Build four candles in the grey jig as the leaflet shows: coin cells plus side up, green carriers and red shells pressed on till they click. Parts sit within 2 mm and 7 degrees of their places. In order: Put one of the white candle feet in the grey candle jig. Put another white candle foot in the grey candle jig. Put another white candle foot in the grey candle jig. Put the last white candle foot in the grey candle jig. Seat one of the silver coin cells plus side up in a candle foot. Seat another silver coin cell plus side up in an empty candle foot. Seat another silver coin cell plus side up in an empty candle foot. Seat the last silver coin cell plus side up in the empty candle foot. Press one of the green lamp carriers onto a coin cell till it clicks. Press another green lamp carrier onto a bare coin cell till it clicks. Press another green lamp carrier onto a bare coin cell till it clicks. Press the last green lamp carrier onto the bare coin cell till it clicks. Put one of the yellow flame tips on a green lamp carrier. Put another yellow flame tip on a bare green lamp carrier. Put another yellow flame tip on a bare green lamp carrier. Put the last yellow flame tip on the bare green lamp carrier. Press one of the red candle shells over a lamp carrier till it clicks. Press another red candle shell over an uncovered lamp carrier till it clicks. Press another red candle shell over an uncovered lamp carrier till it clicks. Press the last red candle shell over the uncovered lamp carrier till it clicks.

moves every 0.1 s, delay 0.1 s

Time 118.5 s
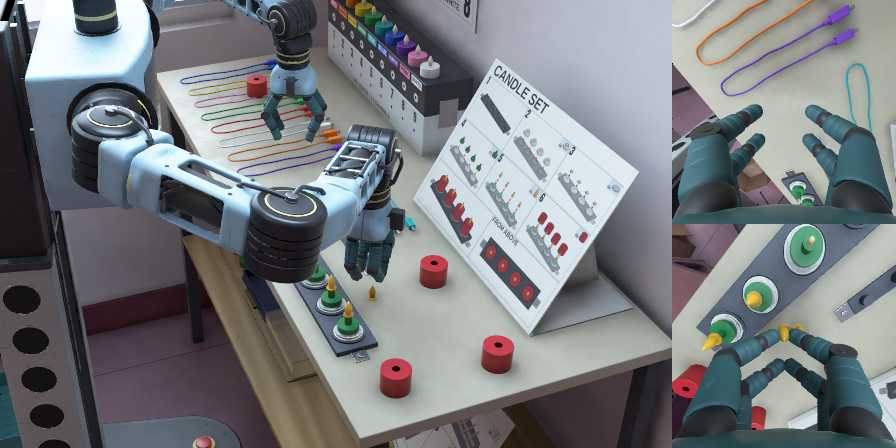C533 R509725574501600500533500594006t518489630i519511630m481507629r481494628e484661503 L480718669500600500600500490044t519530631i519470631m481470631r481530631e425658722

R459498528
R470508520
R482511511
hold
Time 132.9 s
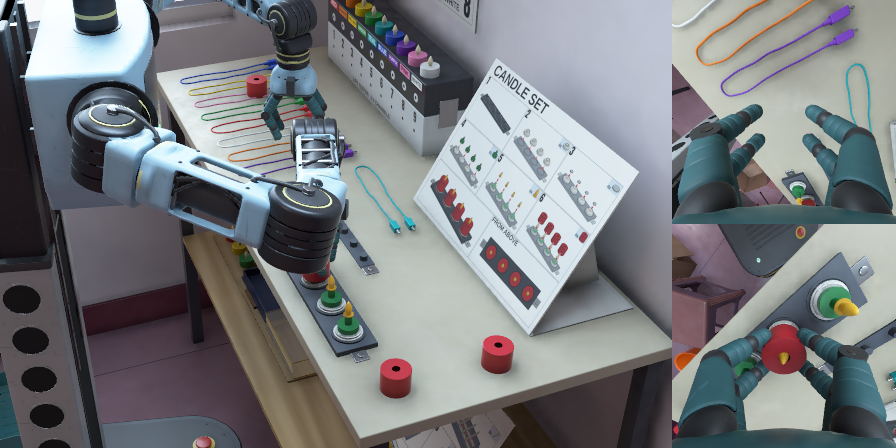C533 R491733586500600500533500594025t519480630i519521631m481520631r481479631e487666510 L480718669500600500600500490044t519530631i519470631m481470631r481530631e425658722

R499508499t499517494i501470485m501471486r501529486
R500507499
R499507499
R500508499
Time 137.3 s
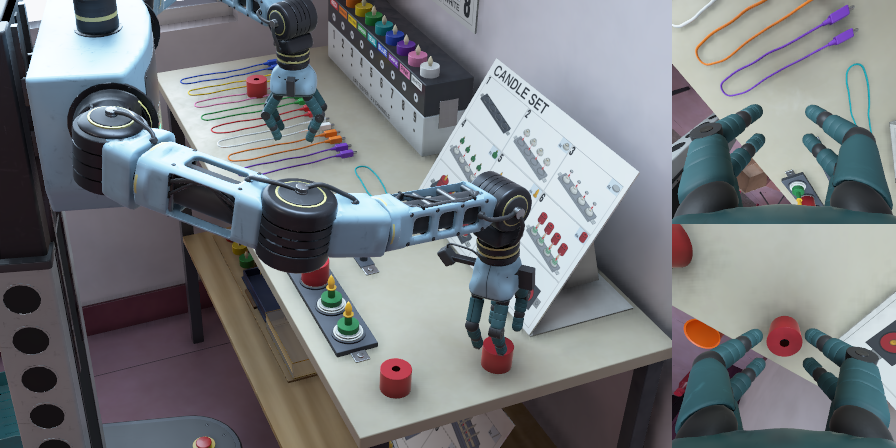C533 R559731537508599495551500586043t518470631i519530631m481530631r481470631e486663507 L481718669500600500600500490044t519530631i519470631m481470631r481530631e425658722

hold
hold
hold
R499509501
R498517501
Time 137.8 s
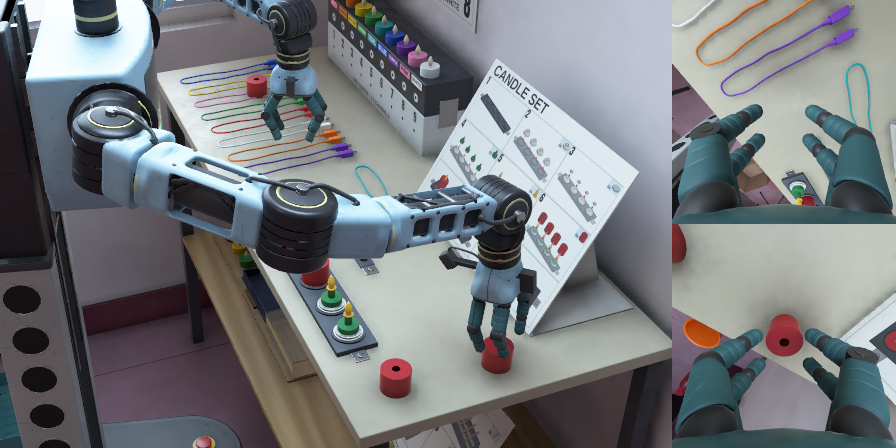C533 R560732537509599494551500586043t518470631i519530631m481530631r481470631e486663507 L480718669500600500600500490044t519530631i519470631m481470631r481530631e425658722

R498520501
R499517501t500506500i500495500m500495500r500506500
R499511500t500512500i500489500m500488500r500512500
R499506500t500512500i500489500
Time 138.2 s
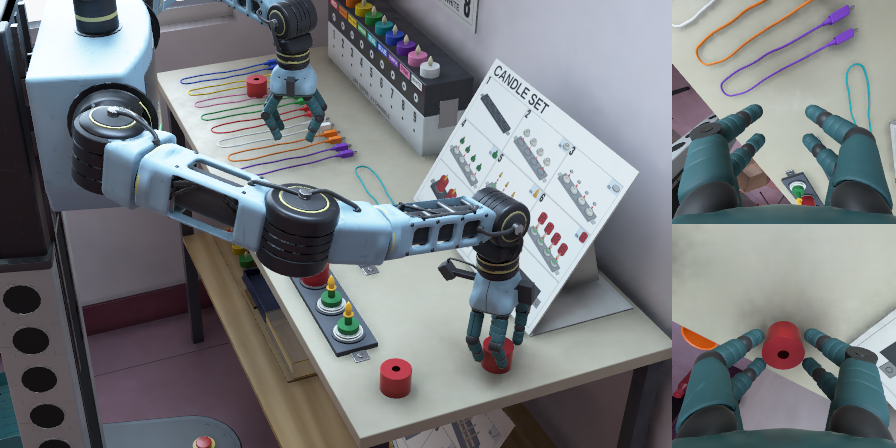C533 R560737538509599494551500586033t518476631i519525631m481526631r481475631e487666508 L481718669500600500600500490044t519530631i519470631m481470631r481530631e425658722

Ri500489500m500489500r500511500
Rt500504498i500494498m500494498r500506498
Rt500512495i500482493m500482493r500518493
R498501500t500519491i500471486m500471486r500529486
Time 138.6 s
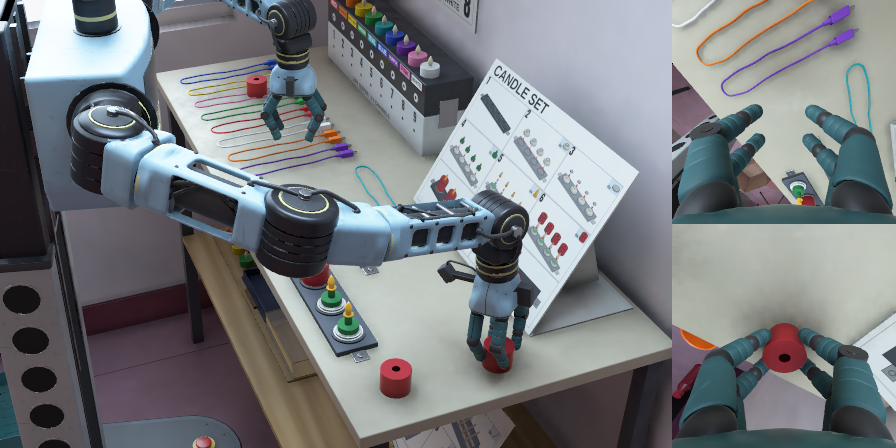C533 R559738538509599494551500586026t519480631i519522631m481522631r481478631e487666509 L480718669500600500600500490044t519530631i519470631m481470631r481530631e425658722

R493492501t500520491i500470485m500469485r500531484
R486482503
R474471506
R462465509r500529486e485483471
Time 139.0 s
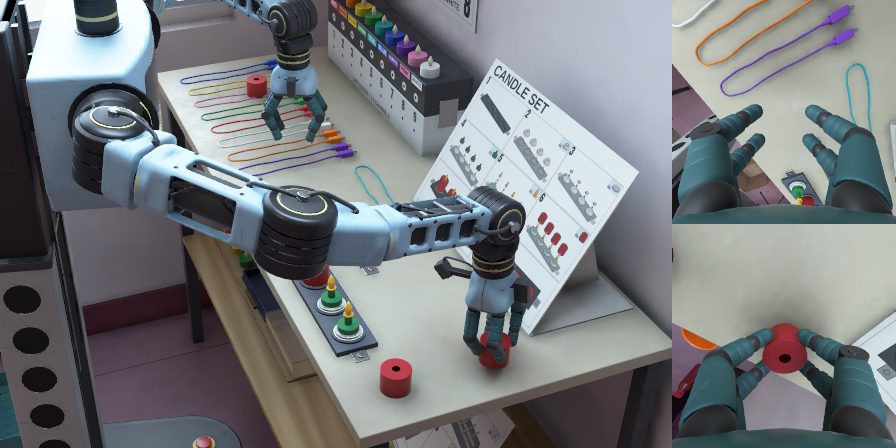C533 R556734538509599494551500586023t519482630i519521631m481521631r481480630e485664505 L481718669500600500600500490044t519530631i519470631m481470631r481530631e425658722

R451463512t499518493e482482468
R443465514e480484469
R438467515e479486471
R436469516e480488475
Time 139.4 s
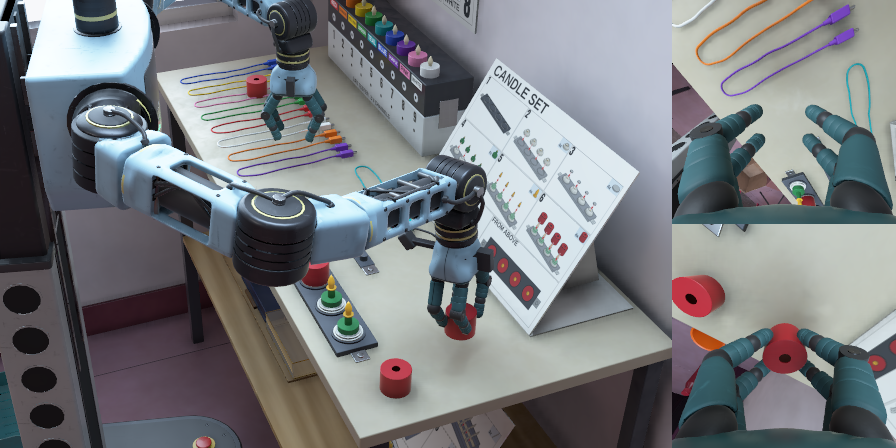C533 R540723543510599494551499586023t519482630i519521631m481521631r481480630e478659494 L480718669500600500600500490044t519530631i519470631m481470631r481530631e425658722

R434473517e481489478
R433476517
R431482517
R433490516
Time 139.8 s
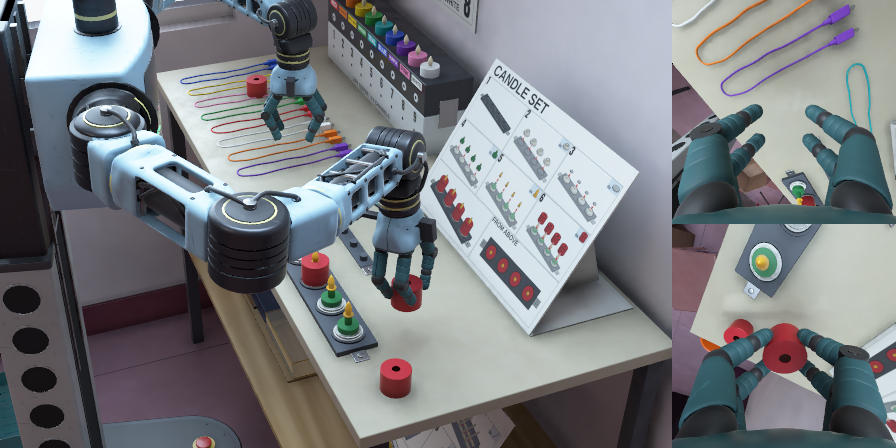C533 R520715548511599495551499586023t519482630i519521631m481521631r481480630e472656487 L480718669500600500600500490044t519530631i519470631m481470631r481530631e425658722

R444508514
R458526510
R475535506
R487534503
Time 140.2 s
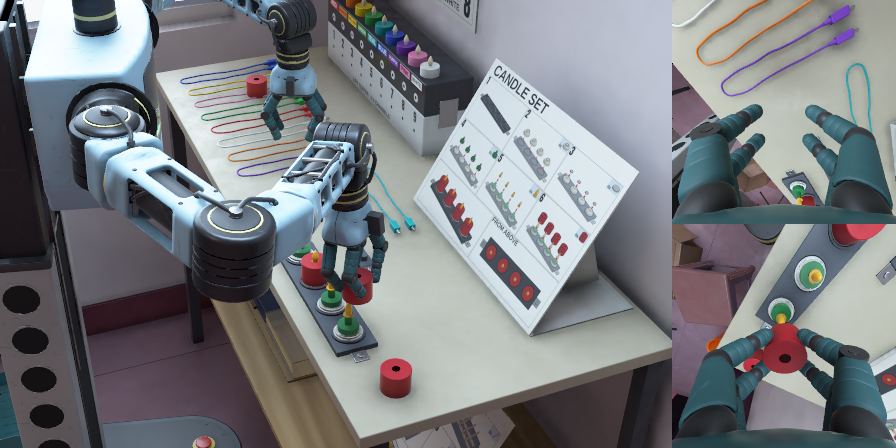C533 R505720552510599494551500586023t519482630i519521631m481521631r481480630e470658485 L480718669500600500600500490044t519530631i519470631m481470631r481530631e425658722

R494524501
hold
hold
hold
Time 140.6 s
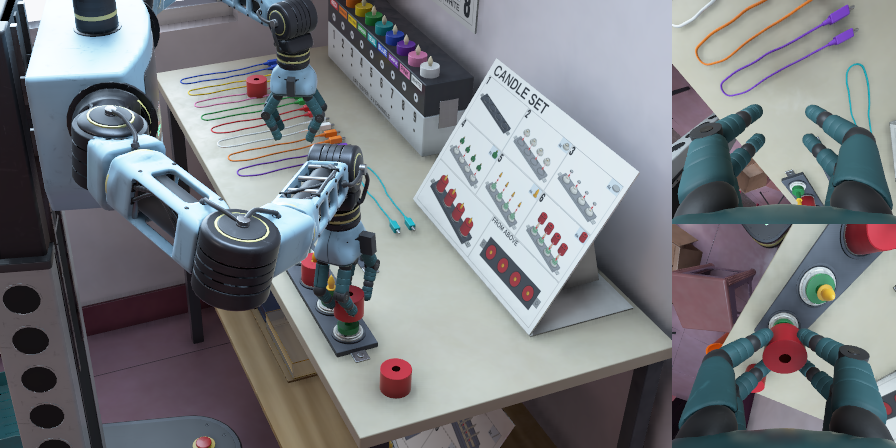C533 R504726553509599494551500586023t519482630i519521631m481521631r481480630e470660486 L481718669500600500600500490044t519530631i519470631m481470631r481530631e425658722

hold
R500507499
R500514498t499517493i501470485m501470485r501529486
R499518499
R499518499
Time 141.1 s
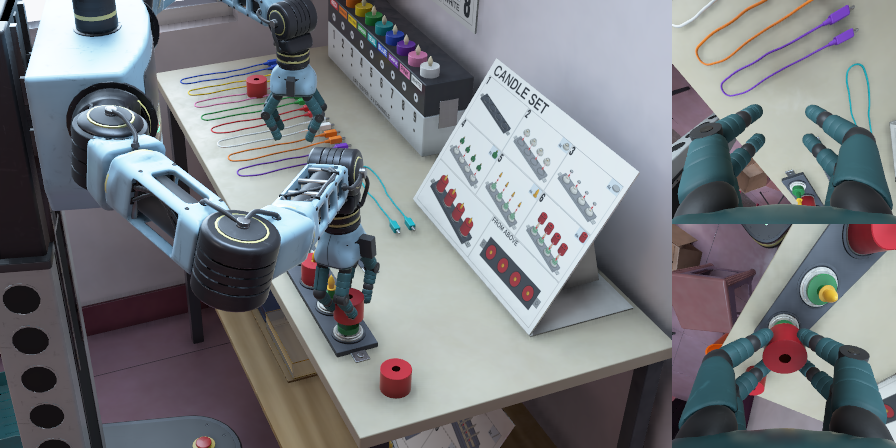C533 R504728552509599494551500586023t519482630i519521631m481521631r481480630e470661486 L480718669500600500600500490044t519530631i519470631m481470631r481530631e425658722

R499515500
R499512500
R499510500
R499508499
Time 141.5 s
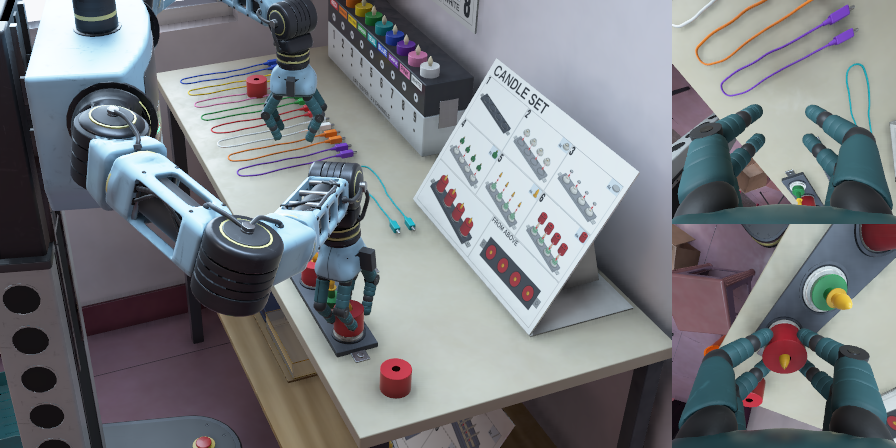C533 R504734552509599495551500586023t519481630i519521631m481521630r481480630e470663486 L480718669500600500600500490044t519530631i519470631m481470631r481530631e425658722

R499507499i501470485m501470485r501529486
R499508499i501470486m501470486r501529486
R499509499i501471486m501470486r501529486
R499510499i501471486m501470486r501529486
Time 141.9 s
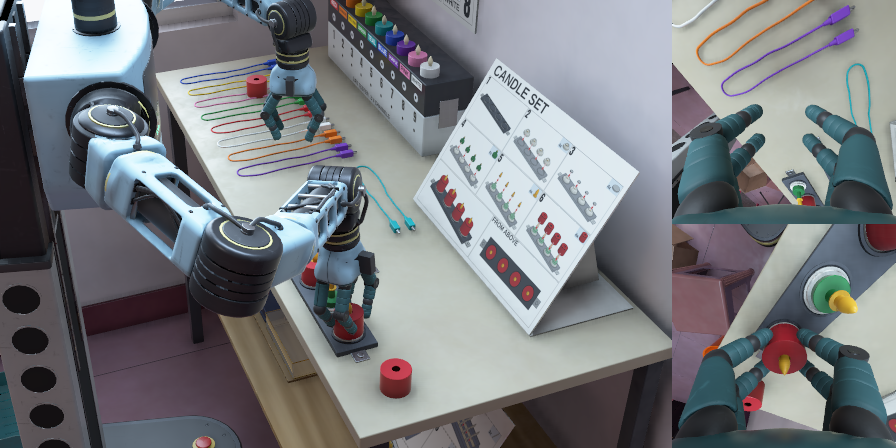C533 R504735552510599495551500586023t519481630i519521630m481521630r481480630e470663486 L480718669500600500600500490044t519530631i519470631m481470631r481530631e425658722

Ri501471486m501470486r501529486
Rt499519492m500471486
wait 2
R499504499e502496501
R499500499t499514495i500478491m500478491r500523491e501496500
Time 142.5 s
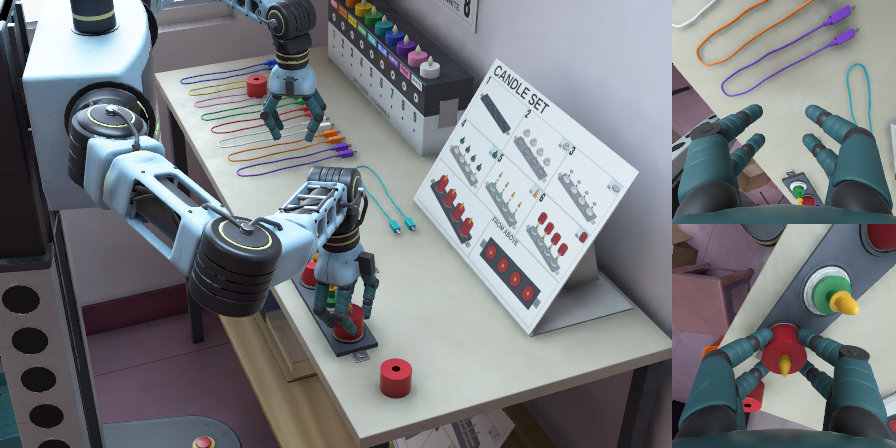C533 R504735552510599495551500586023t519481630i519520630m481521630r481479630e470663486 L480718669500600500600500490044t519530631i519470631m481470631r481530631e425658722

R499499499t500505499i500492498m500492498r500508498
Rt500499500i500501500m500501500r500499500
Rt500497500i500503500m500503500r500497500
Rt500495500i500504500m500504500r500496500
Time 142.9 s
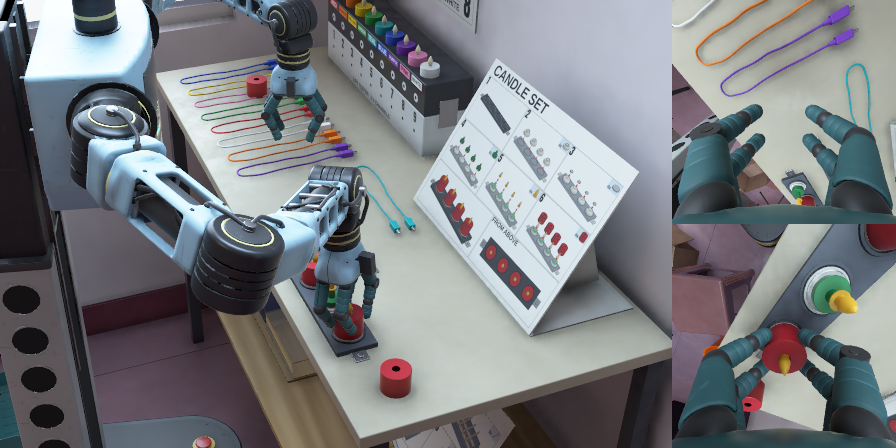C533 R504735552509599495551500586027t520479630i519523630m481523631r481477631e470662486 L481718669500600500600500490044t519530631i519470631m481470631r481530631e425658722

Rt499491500i500507500m500507500r500493500
Rt499492501i500508500m500508500r500493500
Rt499495501i500505500m500505500r500496500
R499497500i500502501m500502501
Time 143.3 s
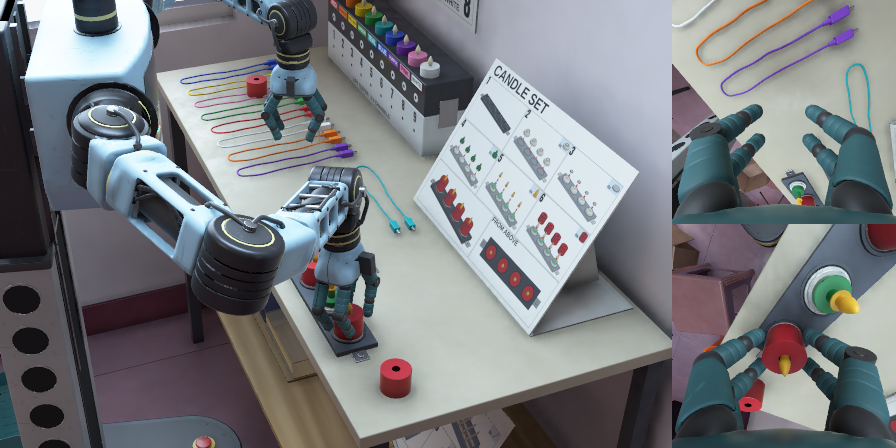C533 R504735552509599495551500586043t519471630i519530630m481530631r481471631e470662486 L481718669500600500600500490044t519530631i519470631m481470631r481530631e425658722

R499486500
R500473499
R504464493501500501500i500499500m500499500
R508462485501500502500
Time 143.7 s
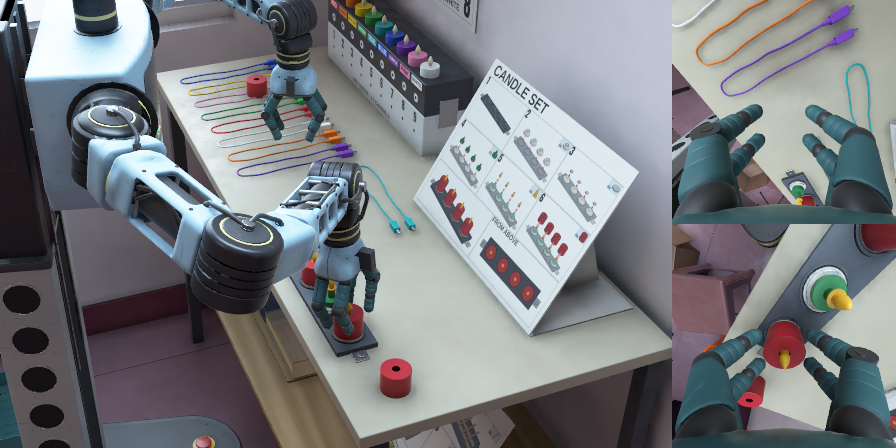C533 R504730552509599495552500586045t519470631i519531631m481531631r481470631e469660485 L481718669500600500600500490044t519530631i519470631m481470631r481530631e425658722

R516471472502500503500
R523482461502500503500
R528496453502500503500
R530507450502500503500
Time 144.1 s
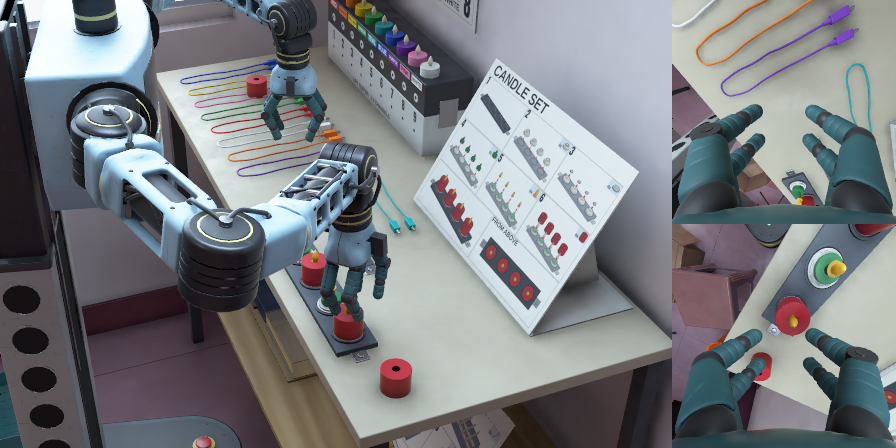C533 R509721544506600497551499586044t519470631i519530631m481530631r481470631e464657481 L480718669500600500600500490044t519530631i519470631m481470631r481530631e425658722

R528516452501500503500
R525521457501500503500
R519523466501500503500
R514522476501500502500
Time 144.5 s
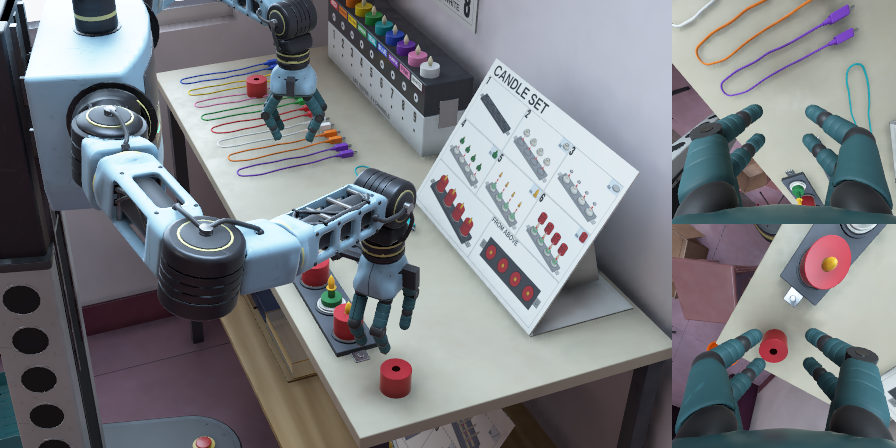C533 R518726529502600499551500586044t519470631i519530631m481530631r481470631e461659479 L480718669500600500600500490044t519530631i519470631m481470631r481530631e425658722

R507516486501500501500
hold
R500503498500500500500
hold
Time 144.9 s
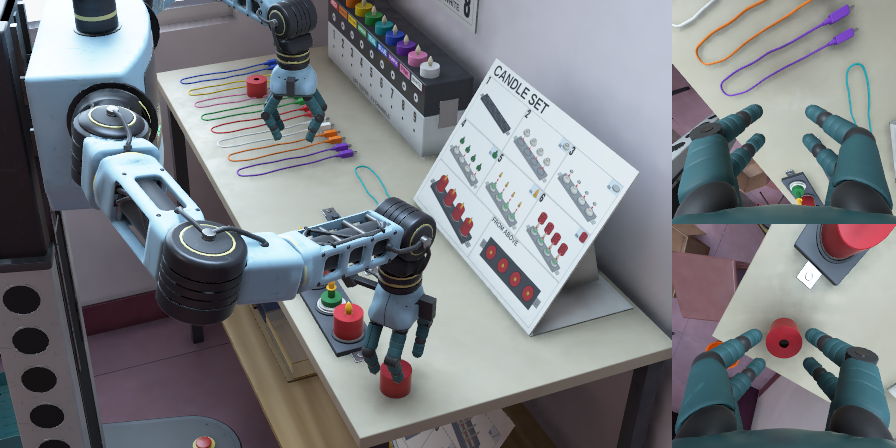C533 R521731524500600500551500586044t519470631i519530631m481530631r481470631e461659479 L481718669500600500600500490044t519530631i519470631m481470631r481530631e425658722

hold
hold
R499509501
R499518501
R499521501
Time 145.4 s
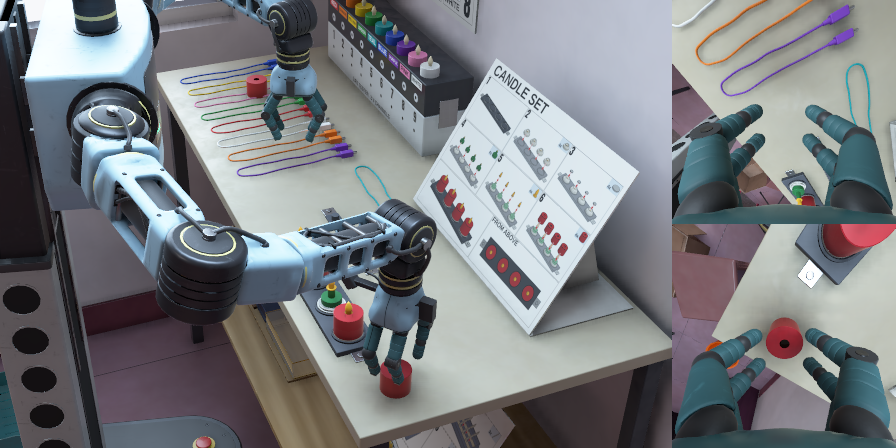C533 R521733524500600500551500586044t519470631i519530631m481530631r481470631e461660479 L480718669500600500600500490044t519530631i519470631m481470631r481530631e425658722

R499517500t500506500i500494500m500494500r500505500e506501504
R499511500t500512500i500488500m500488500r500511500e503500502
Rt500512500i500488500m500488500r500511500
Rt500511500i500489500m500489500r500511500
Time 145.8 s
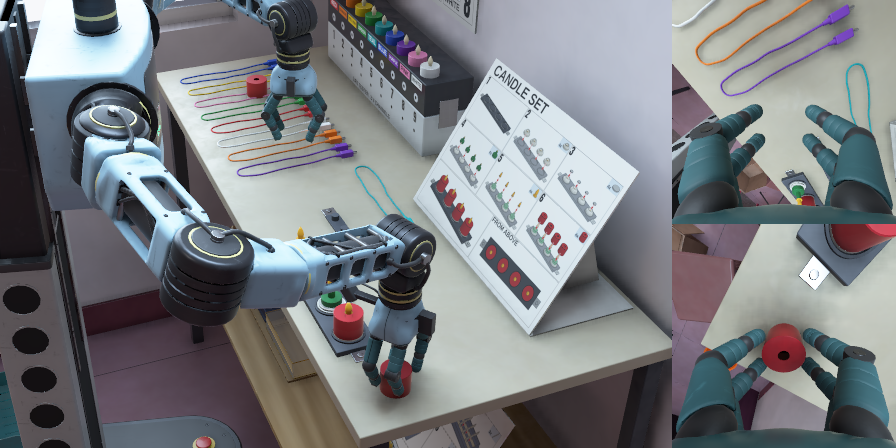C533 R521738524500600500551500586030t519478631i519523631m481523631r481476631e462661480 L481718669500600500600500490044t519530631i519470631m481470631r481530631e425658722

R499501500t500506497i500490496m500489496r500509497
Rt500513494i500478490m500477490r500521491
R499500501t500520490i500469484m500468483r500530485
R498491502t500519492m500470485
